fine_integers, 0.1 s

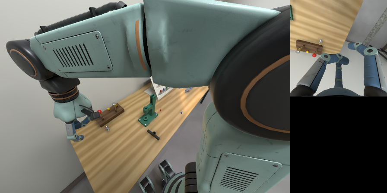R 336 236 313, -1 10 -100, 0 100 10, 45, tips 0 20 120, 31 18 147, -31 18 147. Base. Head -35 42. Camera 52 162 640, 60 -43 -67, -58 -82 0
33580,23609,31272,19,-31319,-1519,4466,0,1974,11992,3074,1803,14675,-3072,1803,14676,0,0,0,-6180,7397

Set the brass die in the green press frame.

37070,20057,28758,26,-31273,-2972,4492,0,2030,11700,3152,1817,14747,-3150,1816,14748,-16,5,1,-6164,7396
